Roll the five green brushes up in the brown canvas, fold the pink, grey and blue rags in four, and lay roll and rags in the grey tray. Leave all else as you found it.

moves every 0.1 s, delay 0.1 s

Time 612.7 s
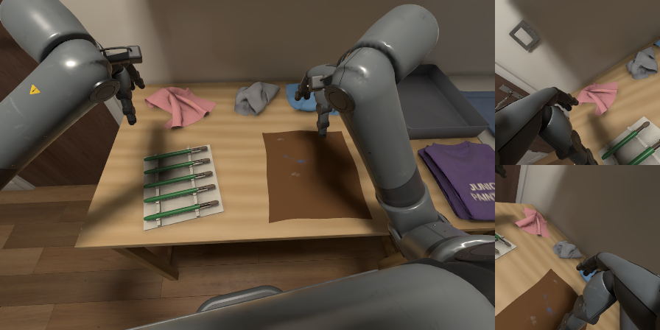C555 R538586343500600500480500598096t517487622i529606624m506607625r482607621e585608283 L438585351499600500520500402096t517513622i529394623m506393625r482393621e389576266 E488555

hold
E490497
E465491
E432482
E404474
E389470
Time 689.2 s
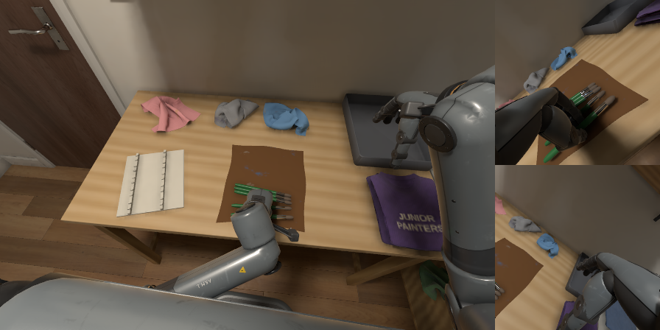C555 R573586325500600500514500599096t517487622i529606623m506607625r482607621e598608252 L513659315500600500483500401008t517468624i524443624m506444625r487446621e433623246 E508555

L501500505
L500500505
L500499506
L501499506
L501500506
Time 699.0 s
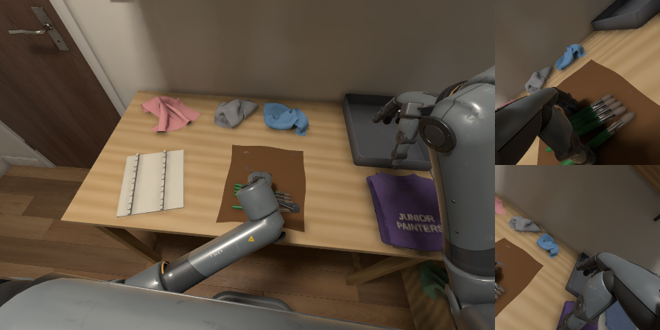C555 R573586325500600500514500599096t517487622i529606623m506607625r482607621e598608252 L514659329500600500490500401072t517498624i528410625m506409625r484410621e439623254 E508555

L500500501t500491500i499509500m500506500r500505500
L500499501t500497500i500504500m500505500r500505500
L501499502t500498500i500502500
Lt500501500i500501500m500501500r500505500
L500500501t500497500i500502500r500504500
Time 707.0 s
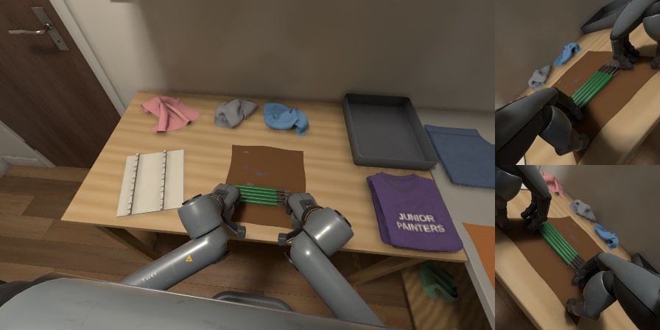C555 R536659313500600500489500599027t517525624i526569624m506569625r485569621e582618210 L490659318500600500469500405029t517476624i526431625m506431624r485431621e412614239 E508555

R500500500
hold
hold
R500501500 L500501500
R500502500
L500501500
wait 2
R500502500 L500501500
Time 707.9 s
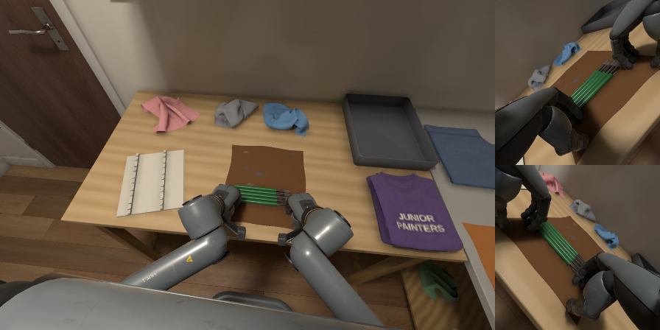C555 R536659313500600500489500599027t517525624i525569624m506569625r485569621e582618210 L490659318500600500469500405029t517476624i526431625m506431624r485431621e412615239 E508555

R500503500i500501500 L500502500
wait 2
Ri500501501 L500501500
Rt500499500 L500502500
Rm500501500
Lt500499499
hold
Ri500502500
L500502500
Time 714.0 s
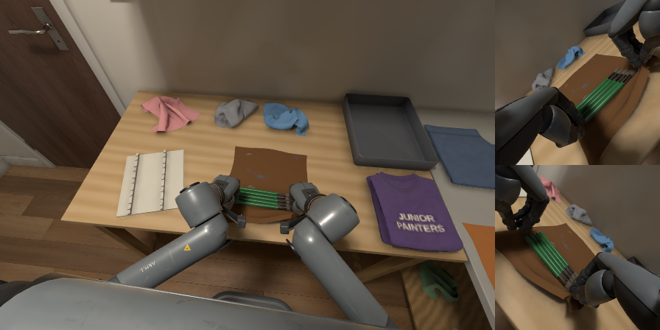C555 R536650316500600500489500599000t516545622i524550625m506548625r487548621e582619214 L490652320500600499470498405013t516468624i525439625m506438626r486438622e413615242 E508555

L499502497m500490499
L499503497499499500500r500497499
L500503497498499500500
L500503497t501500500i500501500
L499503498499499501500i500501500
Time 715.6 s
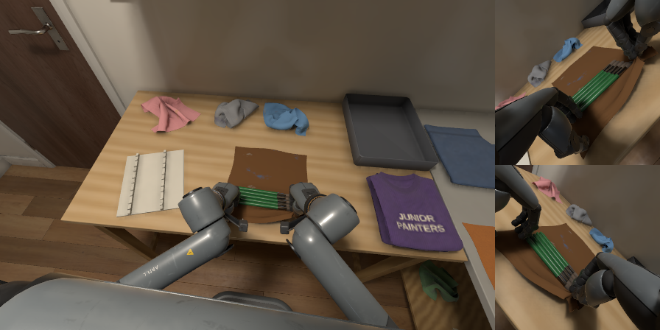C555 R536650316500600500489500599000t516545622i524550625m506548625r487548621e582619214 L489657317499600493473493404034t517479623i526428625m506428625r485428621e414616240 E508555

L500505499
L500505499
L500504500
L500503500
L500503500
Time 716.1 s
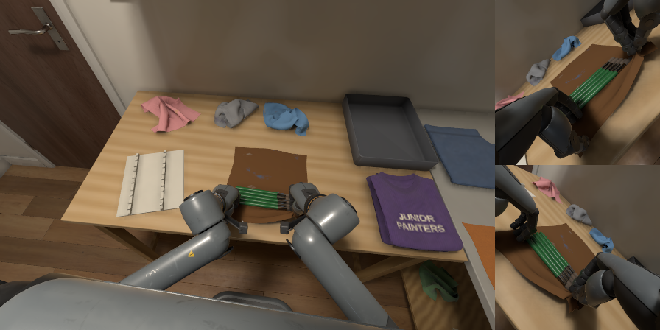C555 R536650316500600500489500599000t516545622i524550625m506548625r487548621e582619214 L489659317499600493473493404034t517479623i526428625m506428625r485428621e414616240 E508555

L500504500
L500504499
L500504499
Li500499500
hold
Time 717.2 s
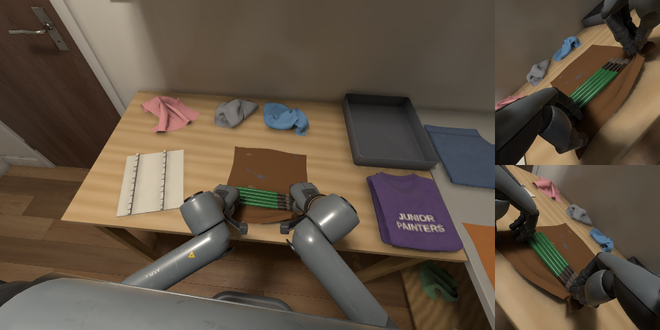C555 R536650316500600500489500599000t516545622i524550625m506548625r487548621e582619215 L490659317499600494473494404021t517471624i525433625m506434625r486433621e414616240 E508555

Lt501492498i499506499m500503499r501506500
Lt502480494i499512497m500506498r501506500
Lt502479493i499512496m500506498r501506500
Lt501489496i499507498m500504499
Lt499514504i501493502m500497502r500497500
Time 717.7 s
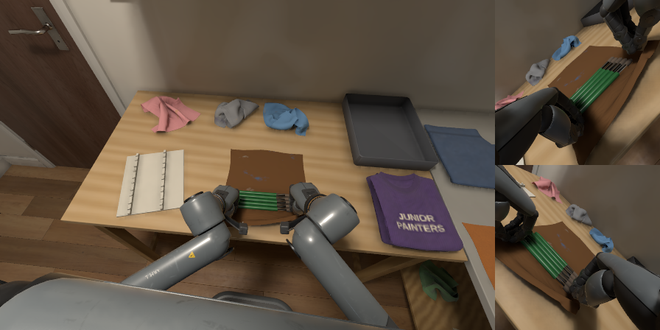C555 R536650316500600500489500599000t516545622i524550625m506547625r487548621e582619215 L490660317499600494473494404000t518454619i524444623m506442623r486442621e414616240 E508555

Li501492502
Li501491503
Rt501497501i500501500m500504500r500504500 Li501492502
Li501493502m500497501
Rt501498500i500499499 L500500501500500500500m500497501
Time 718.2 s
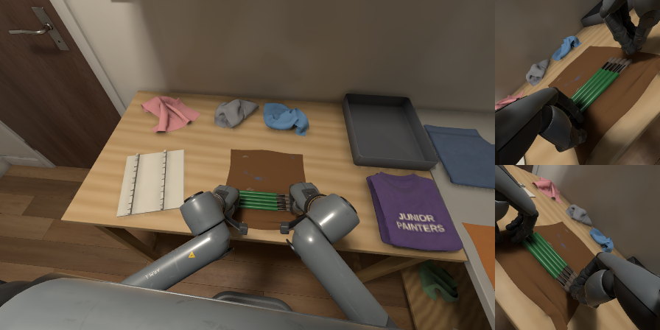C555 R536650316500600500489500599000t516544623i524553626m506550625r487550620e582619215 L490660317499600494473494404013t517468624i525439624m506439624r486438621e414616240 E508555

Rt502512495i499490496m500498498 Li501493502
Rt503519492i499486494m500495497 Lm500499500
Rt504525487i499483492m500493496 Li500496501m500501500
Rt504522489i499484493m500494497 L500502500i500497501
Rt503516492i499488495m500496498 Li500498501
Rt501509495i499492496m500498499
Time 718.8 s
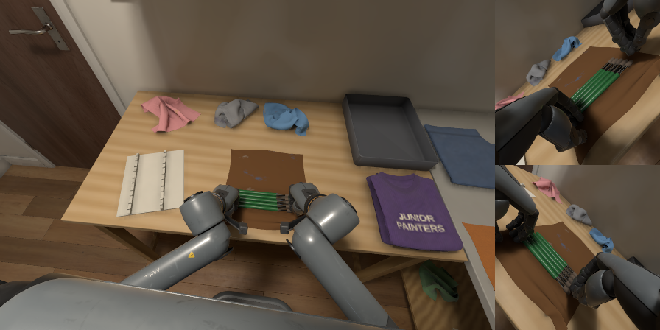C555 R536650316500600500489500599000t516547622i524553625m506550624r487552621e582619215 L490659317499600494473494404016t517469624i525436625m506438625r486438621e414616240 E508555

Rt500501498i500496498m500501500 Li500499500
Rt500497500i500499500m500502501 Lt500501500i500497500m500499500r500499500
R500502497500501500500t499493501i500503501m500506502r500504501 L500500499t500504500i501494500m500496500r500496500
R500504493t499483502i501512502m500516503r499508500 L500496499501500501500i501494500
R500505492500501500500t499476501i502519501m500520502r498519501 L500495498
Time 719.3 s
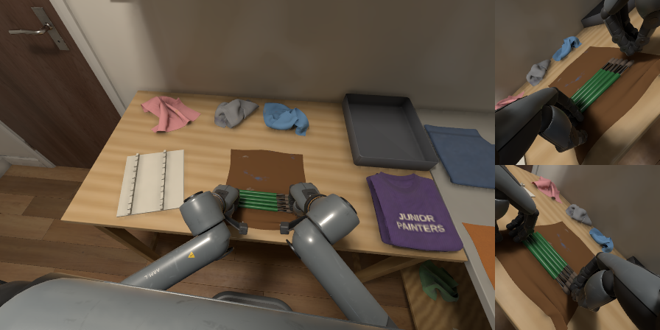C555 R536651315500600500490500600000t516541622i524555626m506554625r487554621e582619213 L490659316499600494473494404020t517471624i525433625m506436625r486435621e414616239 E508555

R500504492500501500500t500480500i502517500m500519500r499515500 L500497497501501500500i500500499
R500504493500501500500i501513500m500510499r499509500 L500498496i500503500
R499504493t501496500i500505499m500504498r499506499 L500498496501500500500i500503500
R499504493i500501499m500500499 L500498496
R500504493501501500500r500503500 L500498496501500499500
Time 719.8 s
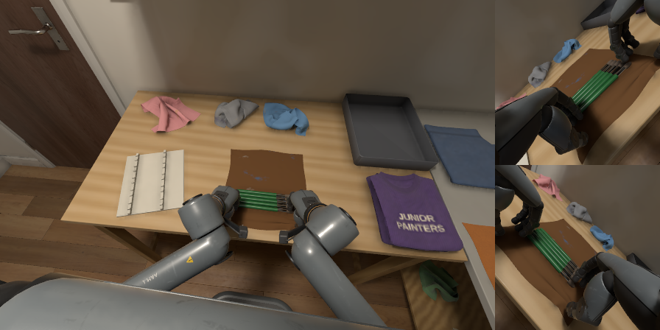C555 R536653311500600500492500600039t516519623i526575626m506574625r485571621e582617208 L490657315499600496472496404023t517473624i525433625m506434625r486434621e413615237 E508555

R500504493t501501501 L500498496502500499500
R500503493 L500499496
R500502495i500499500 L500499497
Rt500501500i500499499m500499499
hold
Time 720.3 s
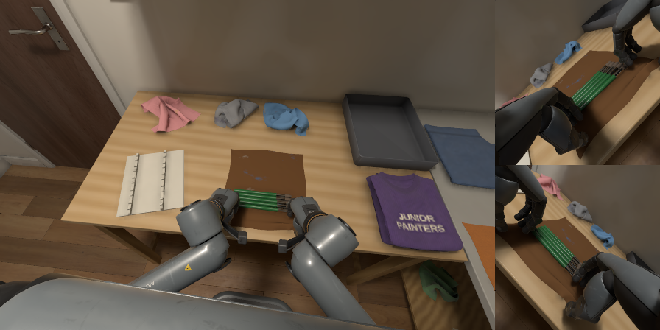C555 R536655308500600501493499600038t517520624i526574625m506574625r485573621e581616205 L490656313500600498472498404023t517473624i525434625m506434625r486434621e413614236 E508555

hold
Lt500501500i500499500m500499500r500499500
Lt500507500i501493500m500493500r499493500
hold
hold
hold
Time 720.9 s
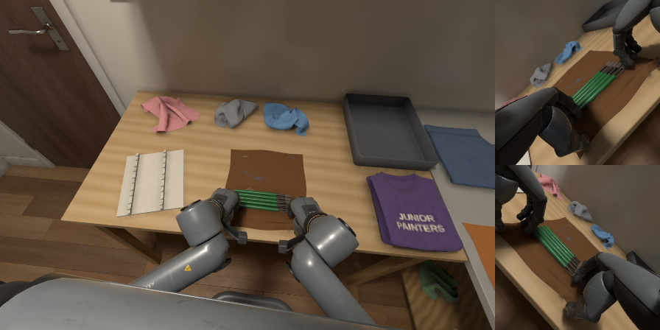C555 R536655308500600501493499600036t517520623i526573624m506573624r485573621e581616205 L490657313499600498472498404036t517479624i526427625m506427625r485427621e412614235 E508555

hold
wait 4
R500504500 L500503500
R500507500 L500505500
R500507500 L500506500
R500506500 L500505500
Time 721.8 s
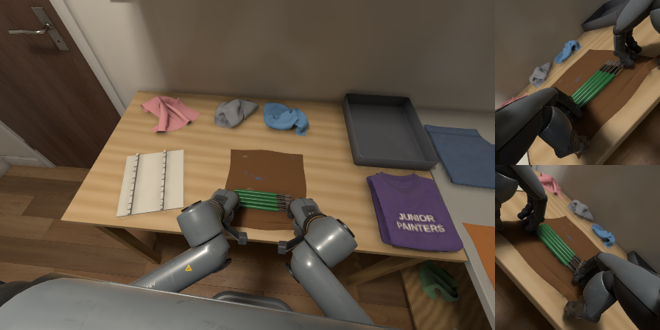C555 R536657308500600501493499600036t517520623i526573624m506573624r485573621e581616205 L490658313499600498472498404036t517479624i526427625m506427625r485427621e413614235 E508555

R500506500 L500504499
R500505500 L500504499
R500503500 L500503500
R500503500 L499504500
hold
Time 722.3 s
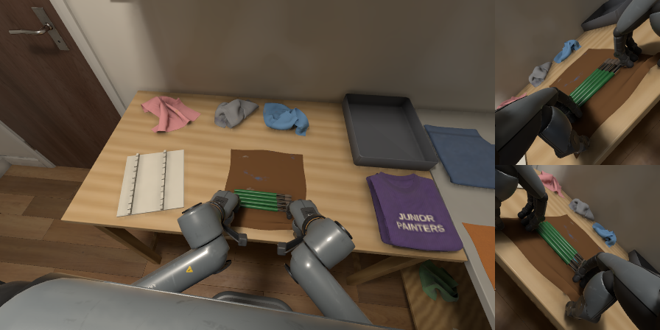C555 R536659308500600501493499600036t516520623i526573624m506573624r485573621e581616205 L490660313500600499472499404036t517479624i526427625m506427625r485427621e413614235 E508555

hold
R500503501t501504500i500496500m500496500r500495500 L500504501t500495500i499506500m500505500r500505500
R500503502 L500504502
R500503503i500496500m500496500r500495500 L500504502t500495500m500505500r500505500
R500503504t501505500i500496500m500496500r500495500 L500504502t500496500i499506500m500505500r501506500
R500503504i500496500m500496500r500495500 L500504503t500496500i499506500m500505500
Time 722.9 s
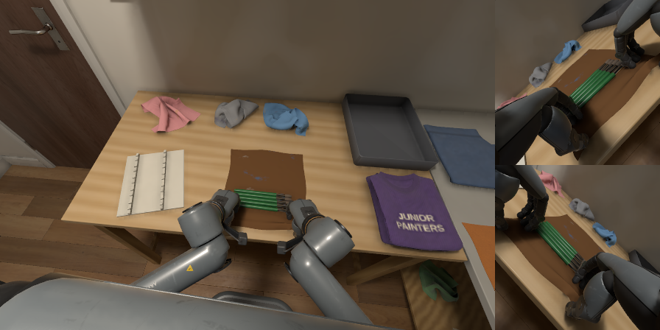C555 R536659309500600500493500600033t516520624i526569624m506569624r486568621e581617206 L490660314500600499472499404026t517474624i525431625m506432625r486432621e413615236 E508555

R500503504t501506500i500496500m500496500r500495500 L500504503t500496500i499506500m500505500r501506500
R500503504t501507500i500496500m500496500r500495500 L500504502t500496500i499507500m500505500r501506500
R500503504i500496500m500496500r500495500 L500504502t500496500i499507500m500505500r501506500
R500503504t500508499i500496500m500496500r500495500 L500504502t500496500i499507499m500505500r501506500
R500503504t500508499i500496500m500496500r500495500 L499504502t500496500i499507499m500505500r501506500
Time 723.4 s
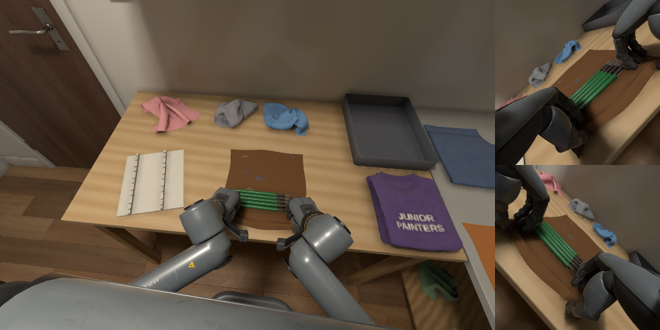C555 R536659310500600500492500600024t516522624i525563624m506562624r486560621e581617208 L491659316500600499472499404012t517469624i525440625m506440625r486441621e414615237 E508555

R501503504t500508499i500496500m500496500r500495500 L499504502t500495500i499507500m500505500r501506500
R501503503i500496500m500496500r500495500 L500504503t500495500m500505500r501506499
R500503503t501506500i500496500m500496500r500495500 L500504503t500495500i499506499m500505500r501506499
R500503504t501506500i500496500m500495500r500495500 L499504503t500495500i500505499m500505500
R500503504t501507500i500495500m500495500r500495500 L499504503t500494500m500505500r500503500
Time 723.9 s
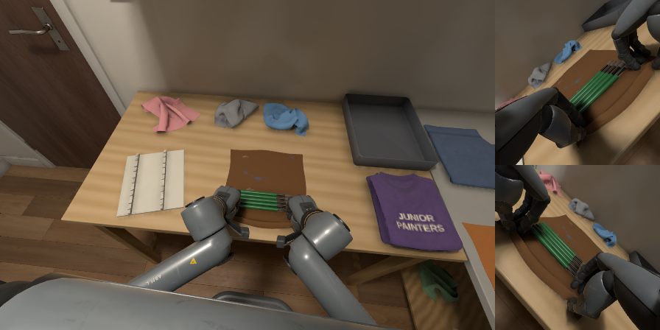C555 R536659312500600501493499600013t516527624i524557625m506556624r487553621e580618209 L491660317500600499472499404000t517464624i524449625m506448625r487450621e414616239 E508555

R500503504t501508499i500495500m500495500r500496500 L500504503t500493499m500504500
Rt501509499i500495500m500495500 Lt500492498i500504499m500502499
Rt501508499i500495499m500495500 Lt501486495i499507497m500504498
Rt500507500i500495499 Lt502481493i499510496m500505497
Rt500507500 Lt502481494
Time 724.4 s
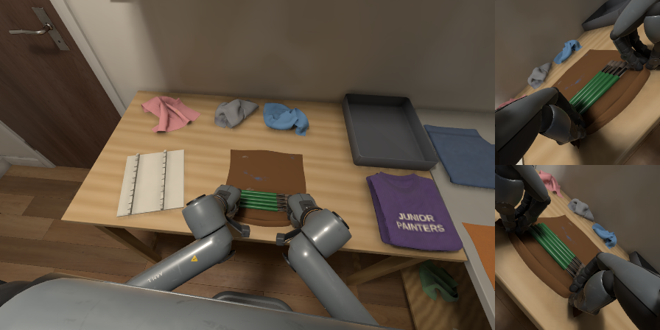C555 R536659313500600501492499600000t517534624i524550625m506549625r487548621e580618210 L491660318500600498472498404000t517463625i524452624m506451625r487453621e415616239 E508555

Rt500508499
R501504501t501510499
Rt501509499i500499500
Rt501512497i500496499m500496499
Rt502517494i499492497m500495497
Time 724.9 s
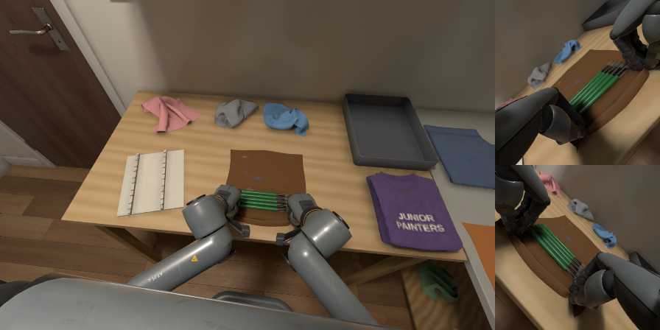C555 R536659313500600501493499600000t516536626i524551625m506550626r487548621e580618210 L491660318500600498472498404000t516463625i524452624m506450625r487453621e415616239 E508555

Rt502521493i499490496m500494497
Rm500494497
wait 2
R501502501499500500500 L499502501
R501500501 L499500501499500501500
R500498501498500500500 L499498502
R500495501 L499496502499500500500
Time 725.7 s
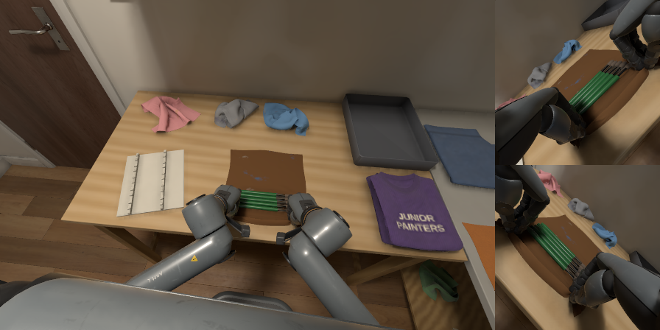C555 R536658313500600499493501600000t516537625i524550625m506550626r487548621e580618210 L491659317499600497472497404000t516462625i524452624m506450625r487453621e415616239 E508555

R500493502498500499500 L500493502498500500500
R500492503497500499500 L500492503497500501500
R501492504496500500500 L501491504497500501500
R501491505496500500500 L501491504497500501500
R500491505496501500500 L501491503497500501500
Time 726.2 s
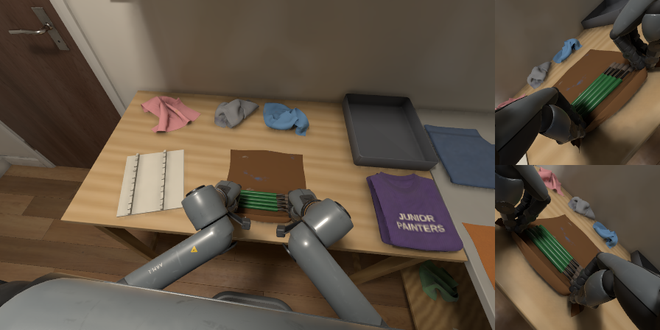C555 R536654314501600494492506600000t516537625i524550625m506550626r487548621e580620215 L491655319498600493472493404000t516462625i524452624m506450625r487453621e416617243 E508555

R500492504496501500500 L500492503498500501500
R500495502 L500495502
R500498501 L500498501499500500500
hold
hold
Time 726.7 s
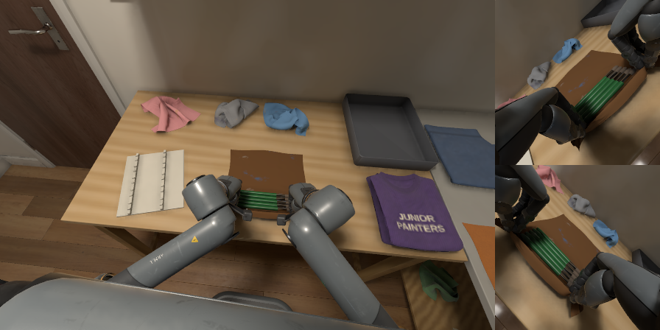C555 R536652315501599489493511599000t516537625i524550625m506550626r487548621e579620218 L491652320497599490472489405000t516462625i524452624m506450625r487453621e417617245 E508555

hold
R501499503498500500500 L500499503498500500500
R502497505496500500500 L500497506496500500500
R502496507495500501500 L499496508495500500500
R503496508495500501500 L499497507495500500500
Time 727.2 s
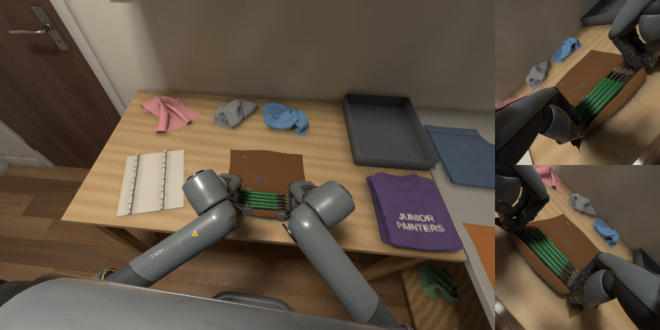C555 R536651316500599486493514599000t516537625i524550625m506550626r487548621e578621223 L491651321497599486472486405000t516462625i524452624m506450625r487453621e419618249 E508555

R503496507496500501500 L499497507496500500500
R502496506496500501500 L499496507496500500500
R502496506495500501500 L499495507495500500500
R503497507495500501500 L499496507495500500500
R503499508495500501500 L499498508495500501500
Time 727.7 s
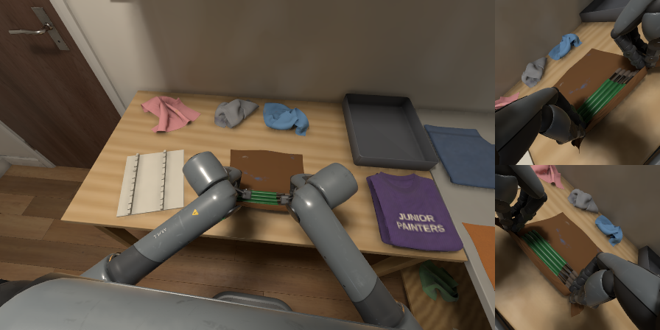C555 R537648320498597477492523597000t516537625i524550625m506550626r487548621e577622230 L491649325498597477472477407000t516462625i524452624m506450625r487453621e422619255 E508555

R503500509495500500500 L499500509495500501500
R503500510495500500500 L500500509495500501500
R502500509494501500500 L500501509494500501500e504498516
R502501509494501500500 L500500510494500501500
R502501510495500500500 L500500510495500501500
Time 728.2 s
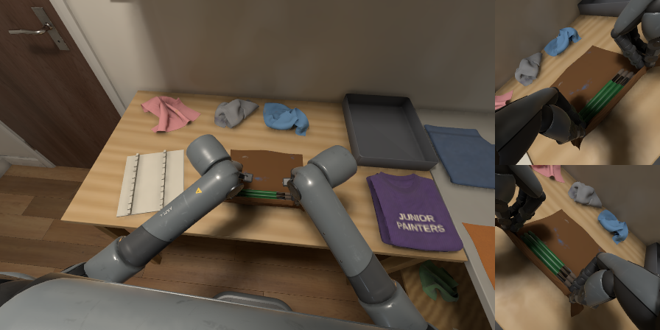C555 R538648324497594467492533594000t516537625i524550625m506550626r487548621e574622239 L491649329496594467473467410000t516462625i524452624m506451625r487453621e425618263 E508555

R502500509495500500500 L500501509495500500500
R502500508495500501500 L500500508495500500500
R502500505 L500500506497500501500
R502500502499500500500
L499500500500500500500
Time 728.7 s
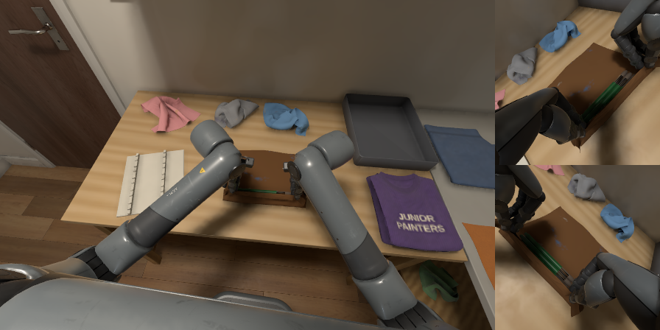C555 R538648328495591460492540591000t516537625i524550625m506550626r487548621e573621245 L492649333495591459473460413000t516462625i524452624m506450625r487453621e428618267 E508555

hold
hold
R501502503498500499500 L499501503498500501500
R502502506496500500500 L500501506496500501500
R502502507496500500500 L500502508496500500500
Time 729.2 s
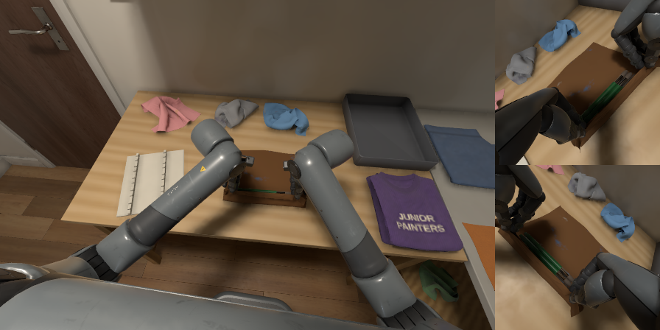C555 R538648329496590457492542590000t516537625i524550625m506550626r487548621e573620248 L492649334495590457473458413000t516462625i524452624m506450625r487453621e429617270 E508555

R502503507496500500500 L500502508496500500500
R502503507495500500500 L499502507496500501500
R502502507495501500500 L499502507496500501500
R501502507496501500500e504495513 L500502507496500501500
R502503507496500500500e508494513 L500502507496500501500
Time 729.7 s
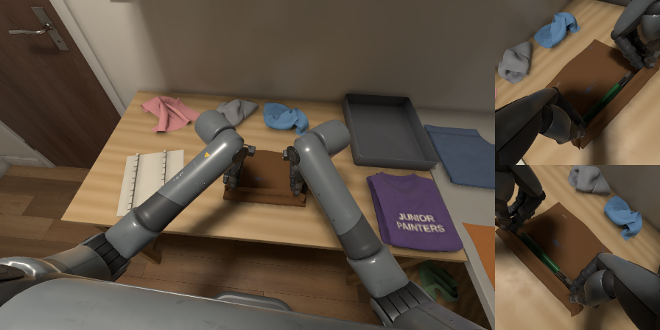C555 R538649332495586450492550586000t516537625i524550625m506550626r487548621e572618255 L492650338495587450474451417000t516462625i524452624m506450625r487453621e432616275 E508555

R503504507496500500500e507494512 L500503507496500500500
R502504506497500500500e505494511 L500504507496500500500
R502504506497500500500e503495509 L499504506497500501500
R502505506497500500500 L499504506497500501500
R502505506497500500500 L500505506497500500500
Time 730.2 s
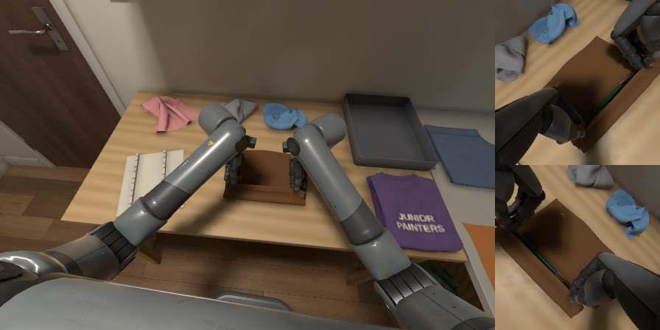C555 R539651336495583444491556583000t516537625i524550625m506550626r487548621e574615261 L492652341494583444474444421000t516462625i524452624m506450625r487453621e435614279 E508555

R502505506497501500500 L500505506497500500500
R502505506496501500500 L500504506497500501500
R502504505497500500500 L500504506497500501500
R502503503
R501502501500500500500
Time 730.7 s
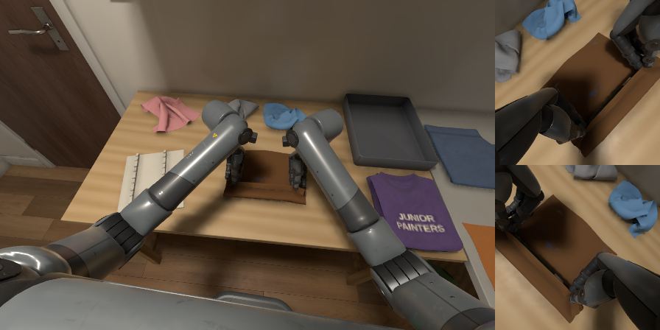C555 R539653339494579439491561579000t516537625i524550625m506550626r487548621e573614264 L493654344493579439474439425000t516461625i524452624m506450625r487453621e438613283 E508555

R501500500 L498500500500500500500
R501500500500500500500
R501500500
L499501501
R502502502 L499502502
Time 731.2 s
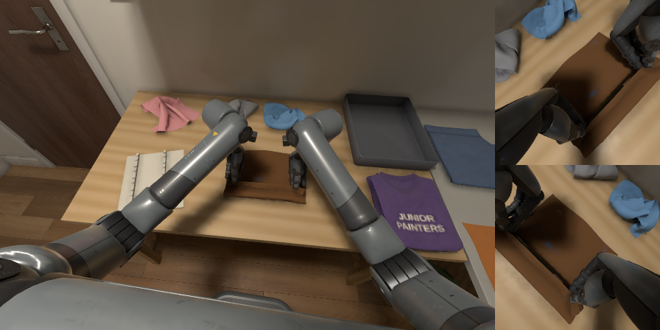C555 R539653339494579439491561579000t516537625i524550625m506550626r487548621e573614265 L493654344494579439474439425000t516461625i524452624m506450625r487453621e438613283 E508555

R502503504 L499503504
R502503505 L499504505
R502504505 L499504505
R502504505 L500503505
R502504504 L500503505
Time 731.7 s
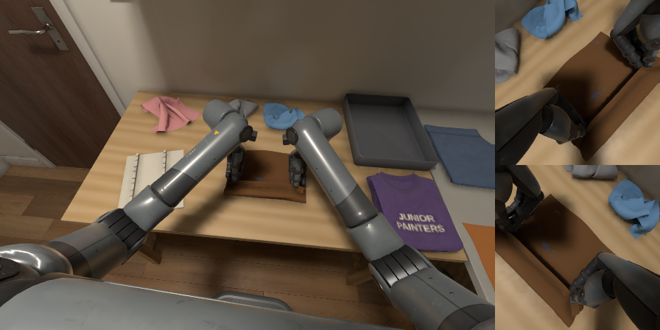C555 R540655341494579439491561579000t516537625i524550625m506550626r487548621e572613267 L493655346494579439474439425000t516461625i524452624m506450625r487453621e439612285 E508555

R502504503 L499504504
R501505502 L499505503
R501506502 L499506502
R502505501 L499506501
R502503501
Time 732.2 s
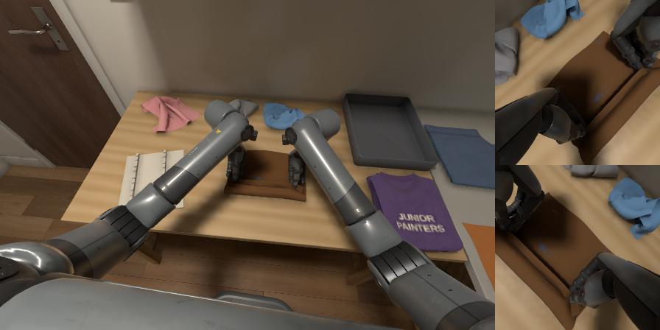C555 R540657343493579439491561579000t516537625i524550625m506550626r487548621e572612268 L493658348494579439474439425000t516461625i524452624m506450625r487453621e439612285 E508555

R502502500
hold
L498501500
Rt502519493
Rt502513495i500495498m500498497r500503500 Lt502489496i500503499m500501499r500496500
Rt501503497i501506500m500507499r499507500 Lt501499498i501493501m500493499r499493500
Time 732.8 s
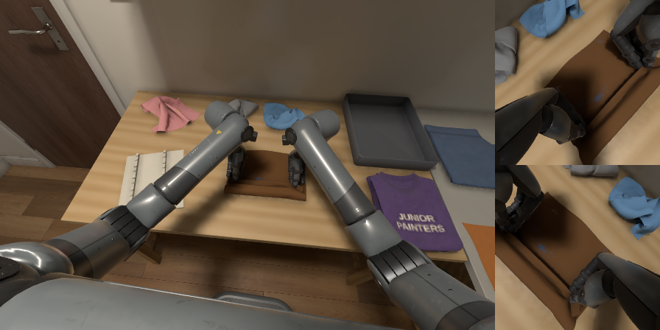C555 R540657343493579439491561579000t516537625i524550625m506550626r487548621e572612268 L493658348494579439474439425000t516461625i524452624m506450625r487452621e439612285 E508555

Rt501495499i501511501m500513501r499511500 Lt501507499i501487502m500489500r499489500
Rt501493499i501510499m500511499r499508500 Li501488501r499492500
Ri501509499m500510499r499508500 Li501489500m500493500r499492500
R500502500i500504499m500510500 Lt500503500i500496498m500495500
Rt500499500i500501500m500509502 Li500496499m500495501
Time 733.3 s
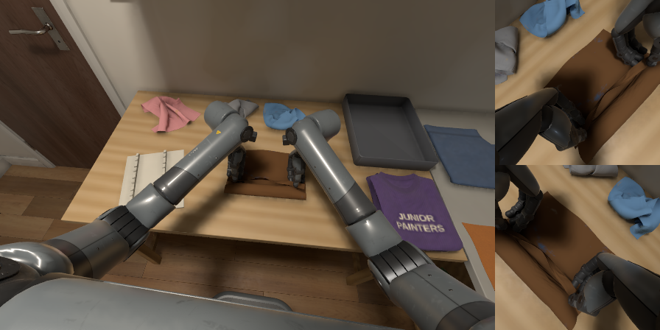C555 R540657343494579439491560579012t517532623i525562624m506558622r486560621e572612268 L493658348493579439474440425011t517468623i525440625m506441624r486440621e439612286 E508555

Rm500509503 Lm500495501
Rm500510503 Lm500495502
R500503500m500510504 Lm500494502
Rm500510504
Rm500511504 Lm500494502
Rm500511504 Lm500494502
Lm500494502
Rm500511504
Lm500494502
Rm500511504
Lm500493502
R500504501
R500501502 L501499503500500500500
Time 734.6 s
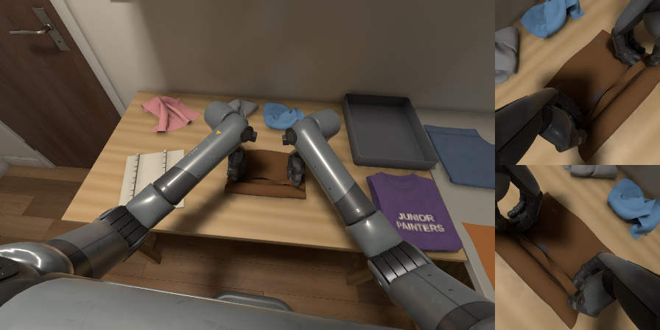C555 R540657344494579440492560580014t517531623i525562624m506561625r486562621e572612268 L493658348493579439474440424014t517468623i525438625m506439624r486438621e439612286 E508555

R500498504500500500500m500511503 L501496505501500500500
R501496505501500500500 L501494506
R501495505501500500500m500506501 L500493505501500500500m500498500
R500493505501500500500m500503500 L500492504502500500500m500503499
R500492504502500500500m500496498 L500492504502500500500m500505499
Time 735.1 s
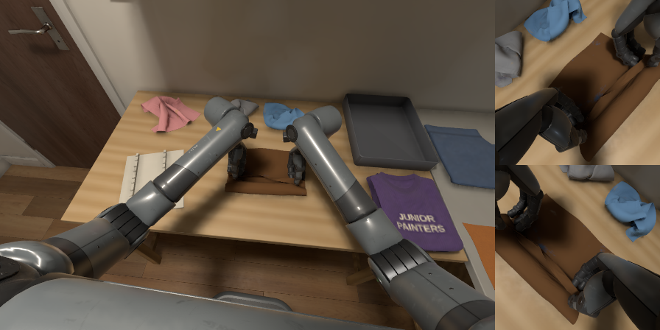C555 R540654345494580440492559580019t517531623i525562624m506571627r486562621e572611269 L493655350493580441474441423017t517468623i525438625m506432626r486438621e439611286 E508555

R500492502503500500500m500492497 L500492502503500499500m500505499
R500493500504500500500m500492498 L500492500504500499500
R500493498505500500500 L500493499504500500500
R500492498505500499500 L500493498504500500500
R500492499504500499500 L500493498505500499500
